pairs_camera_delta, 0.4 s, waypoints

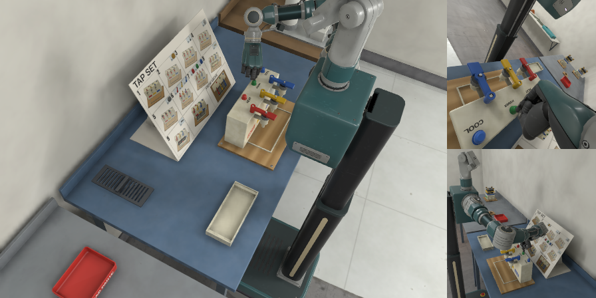R 118 -277 1518, -6 60 80, 5 80 -59, 0, tips 21 44 80, 17 47 124, 6 43 75, -10 40 66, -22 39 60. Base. Camera 2042, 7 -59 -80

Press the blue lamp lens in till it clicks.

position x=+22 y=-37 z=+16 rotation rx=+0.2 ry=-0.1 rz=+0.1 thumb thumb_x=+0 thumb_y=+0 thumb_z=+0 index index_x=+0 index_y=+1 index_z=+0 middle middle_x=+0 middle_y=+0 middle_z=+0 ring ring_x=+0 ring_y=+0 ring_z=+0 little little_x=+0 little_y=+0 little_z=+0 | base forward=+0 left=+0 turn_left=+0.0
